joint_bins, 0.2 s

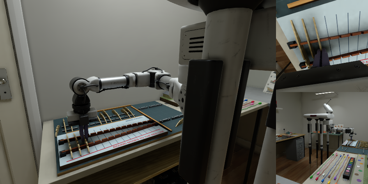R joints 23 91 -90 117 -89 89 -85, 595 255 53, 0 1 -100, -1 -100 -1, 4. Torso joints 644. Base. Camera -5 346 388, 84 -49 -24, -51 -86 0

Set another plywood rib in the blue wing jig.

128 127 126 128 126 127 128 0 128 128 128 128
